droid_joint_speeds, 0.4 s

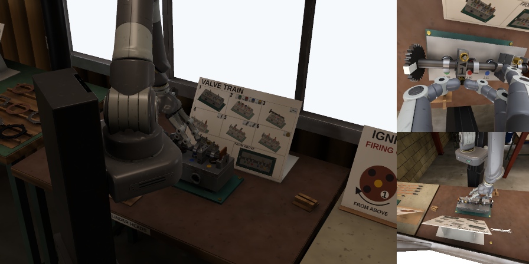R joints -61 37 -3 121 -24 32 122, 319 347 160, 10 -14 -99, 55 -82 17, 6, tips 0 -17 158, 30 95 176, 0 12 160, -30 97 176. Torso joints 931. Base. Camera -316 -1042 1078, 41 76 -51, 88 -47 0

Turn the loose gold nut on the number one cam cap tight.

[0.14, -0.11, 0.17, 0.27, -0.65, -0.48, -1.12, 0.90, 0.000, -0.014, 0.000, 0.000, 0.000, 0.000, 0.000, 0.013, 0.000, 0.000, 0.000, 0.000, 0.000, 0.000, 0.000, 0.000]
